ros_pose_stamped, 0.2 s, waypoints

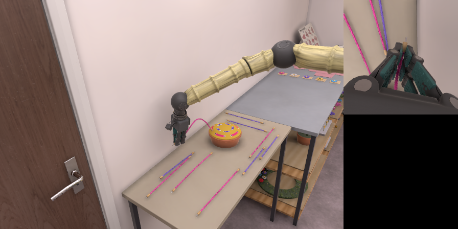R 958 14 109, 14 -5 -99, 89 -44 15, 6. Base. Camera 282 865 847, 56 -68 -48, -79 -61 -8
pose: {position: {x: 0.9575, y: 0.0140, z: 0.1088}, orientation: {x: 0.846, y: 0.527, z: 0.047, w: 0.060}}
gripper: {position: 0.0064}
base: {forward: 0.0000, left: 0.0000, turn_left: 0.000}

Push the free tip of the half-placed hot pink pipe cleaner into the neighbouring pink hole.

pose: {position: {x: 0.9476, y: -0.0091, z: 0.1264}, orientation: {x: 0.915, y: 0.397, z: 0.064, w: 0.014}}
gripper: {position: 0.0004}
